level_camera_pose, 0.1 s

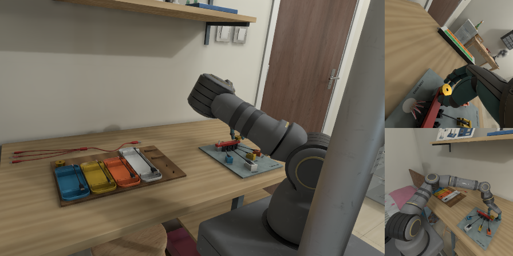R 212 356 951, -2 100 0, 89 2 45, 29, tips 11 19 104, 20 60 105, 4 61 106. Base. Camera 409, 3 33 94, 100 -9 0
R553589488498600500589502545029t500500500i500500500m500500500 B500500500

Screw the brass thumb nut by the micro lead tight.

R553589487500600499551501586030m501500500
